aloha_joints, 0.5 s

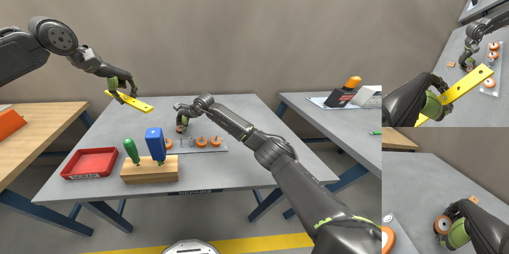R joints 68 15 -58 72 -124 68 -149, 613 12 23, -11 24 -96, 93 36 -2, 43, tips 15 18 124, 21 76 126, 4 76 126, -12 70 122, -28 71 109. L joints 116 48 -93 87 103 -70 1, 548 203 235, 4 5 -100, -77 64 0, 26, tips 15 -27 124, 24 -67 125, 6 -67 125, -10 -43 56, -22 -42 51. Torso joints 305. Base. Head -4 41. Camera 108 -4 462, 76 -5 -65, -7 -100 0
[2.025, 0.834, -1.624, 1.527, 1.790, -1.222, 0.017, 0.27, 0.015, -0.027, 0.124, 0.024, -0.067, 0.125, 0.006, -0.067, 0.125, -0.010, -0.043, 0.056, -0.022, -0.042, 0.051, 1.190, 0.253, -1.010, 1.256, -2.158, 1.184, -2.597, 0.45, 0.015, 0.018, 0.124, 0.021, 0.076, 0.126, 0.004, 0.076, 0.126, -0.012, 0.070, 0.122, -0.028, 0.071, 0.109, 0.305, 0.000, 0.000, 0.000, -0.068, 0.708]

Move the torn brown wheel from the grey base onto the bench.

[2.025, 0.833, -1.623, 1.525, 1.791, -1.223, 0.017, 0.12, 0.019, -0.059, 0.111, 0.021, -0.049, 0.119, 0.005, -0.050, 0.118, -0.010, -0.043, 0.055, -0.021, -0.041, 0.051, 1.190, 0.253, -1.010, 1.256, -2.158, 1.184, -2.597, 0.68, 0.015, 0.006, 0.124, 0.021, 0.088, 0.126, 0.004, 0.087, 0.126, -0.012, 0.085, 0.122, -0.027, 0.087, 0.109, 0.305, 0.000, 0.000, 0.000, -0.068, 0.708]
